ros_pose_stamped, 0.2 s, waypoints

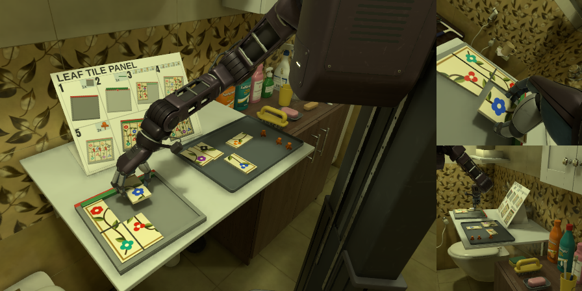R 451 -57 59, 0 -1 -100, 79 61 -1, 45, tips 12 10 104, 20 68 106, 5 69 105, -9 35 48, -18 34 43. Base. Camera 229 502 577, 3 -83 -55, -100 -7 5
pose: {position: {x: 0.4508, y: -0.0566, z: 0.0590}, orientation: {x: -0.440, y: -0.898, z: 0.004, w: 0.000}}
gripper: {position: 0.0454}
thumb: {thumb_x: 0.0125, thumb_y: 0.0104, thumb_z: 0.1044}
index: {index_x: 0.0202, index_y: 0.0679, index_z: 0.1056}
middle: {middle_x: 0.0051, middle_y: 0.0688, middle_z: 0.1054}
ring: {ring_x: -0.0087, ring_y: 0.0346, ring_z: 0.0475}
little: {little_x: -0.0181, little_y: 0.0344, little_z: 0.0434}
base: {forward: 0.0000, left: 0.0000, turn_left: 0.000}

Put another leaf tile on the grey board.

pose: {position: {x: 0.4623, y: -0.0380, z: 0.0456}, orientation: {x: -0.404, y: -0.915, z: 0.000, w: -0.002}}
gripper: {position: 0.0304}
thumb: {thumb_x: 0.0135, thumb_y: 0.0260, thumb_z: 0.1023}
index: {index_x: 0.0190, index_y: 0.0603, index_z: 0.1042}
middle: {middle_x: 0.0056, middle_y: 0.0610, middle_z: 0.1037}
ring: {ring_x: -0.0083, ring_y: 0.0342, ring_z: 0.0480}
little: {little_x: -0.0176, little_y: 0.0341, little_z: 0.0437}
base: {forward: -0.0001, left: 0.0000, turn_left: 0.000}
